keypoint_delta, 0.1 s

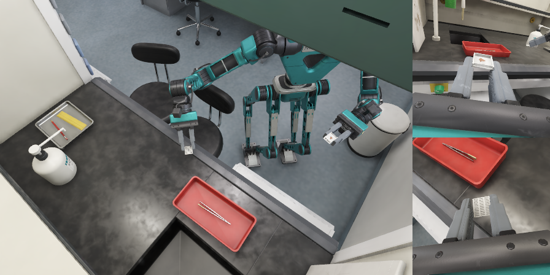R -90 809 465, 11 67 -73, -99 1 -14, 27. L 415 774 469, -82 0 -57, -57 -1 82, 27. Camera 926, -2 85 53, 100 3 0

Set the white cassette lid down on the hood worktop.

R462516500466502492474502507 L495500507523500465495500510
